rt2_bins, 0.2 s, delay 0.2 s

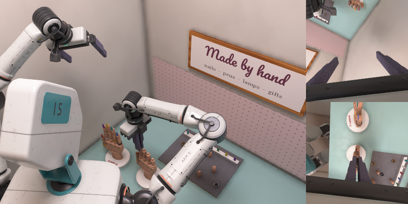R 373 -165 1007, 0 0 -100, 80 -59 0, 6. L 495 15 1380, 56 -10 -82, -5 99 -15, 128. Base. Camera -338 -342 1930, 73 11 -68, 9 -99 -6

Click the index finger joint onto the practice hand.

0 128 128 125 128 128 128 255 128 128 128 128 128 128 0 128 128 128
